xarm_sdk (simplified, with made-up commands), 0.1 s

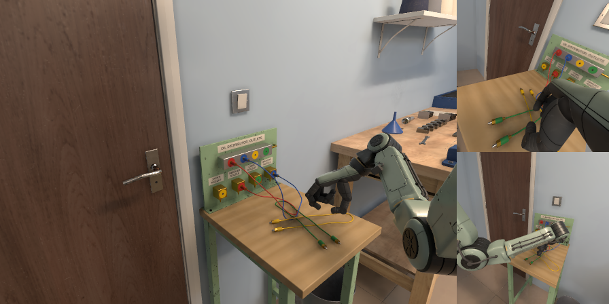R 527 154 74, -22 13 -97, 30 95 6, 15, tips 22 33 129, 23 81 131, 8 53 90, -13 49 80. Base. Camera -248 296 546, 92 20 -33, 20 -98 -4
arm.set_servo_cartesian([527.4, 153.7, 73.7, 176.5, -14.6, 163.6])
arm.set_gripper_position(111)
arm.move_thumb(22.1, 32.5, 129.2)
arm.move_index(22.9, 80.7, 130.6)
arm.move_middle(7.7, 52.6, 89.6)
arm.move_ring(-13.4, 48.6, 79.7)
base.move(0.0, 0.0, 0.0)

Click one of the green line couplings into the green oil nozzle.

arm.set_servo_cartesian([515.8, 130.7, 44.9, 178.0, -17.8, 172.7])
arm.move_thumb(22.1, 32.7, 129.2)
arm.move_index(22.6, 80.6, 130.5)
arm.move_middle(8.2, 52.8, 89.7)
arm.move_ring(-13.4, 48.6, 79.9)
base.move(0.1, 0.0, 0.0)
